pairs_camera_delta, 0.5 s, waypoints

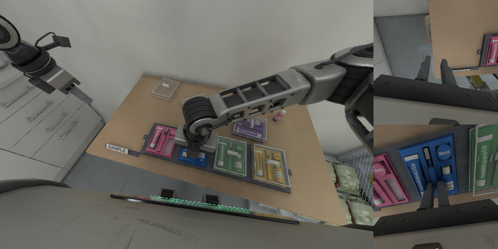R 25 96 429, 0 55 84, 97 21 -14, 10. L -337 -87 410, 9 42 90, 85 44 -29, 24. Base. Head 7 56. Camera 431, 0 -55 -83

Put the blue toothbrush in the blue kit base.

R: position x=+0 y=-4 z=-5 grip=+15 | L: position x=+0 y=+0 z=+0 | base forward=+0 left=+0 turn_left=+0.0
